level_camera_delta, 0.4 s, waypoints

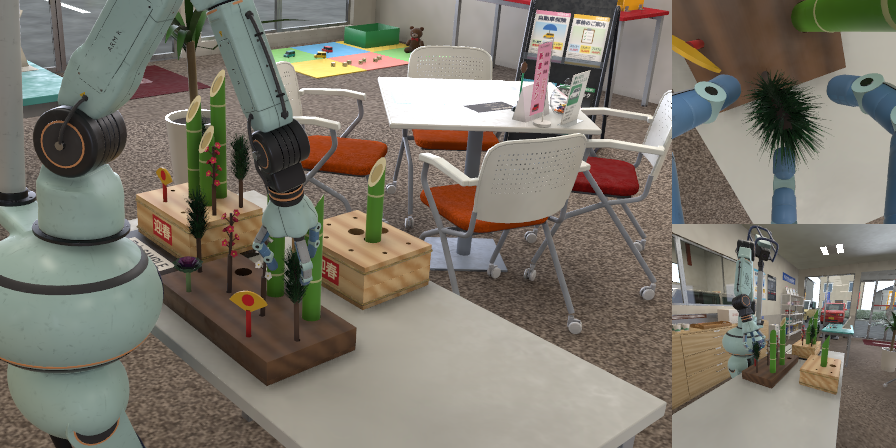R -48 654 1348, 10 96 26, 99 -7 -13, 65, tips 0 -41 147, 35 20 147, -35 20 147. Base. Camera 862, 1 39 92, 100 -4 0

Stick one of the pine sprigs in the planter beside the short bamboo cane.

R500513500500500500502t500499500i501501500m499501500
